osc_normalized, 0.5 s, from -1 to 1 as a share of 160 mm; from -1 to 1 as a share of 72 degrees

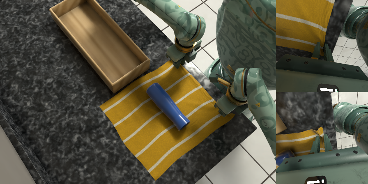R 366 -112 13, 0 0 -100, -100 -1 0, 14. L 357 112 13, 1 0 -100, -100 -1 -1, 13. Base. Camera 768 187 873, -23 -32 -92, -81 59 0

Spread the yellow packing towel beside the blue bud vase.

[0.051, 0.002, 0.000, 0.000, 0.000, 0.000, 1.00, 0.050, 0.000, 0.002, 0.002, 0.000, 0.000, 0.88, 0.000, 0.000, 0.000]
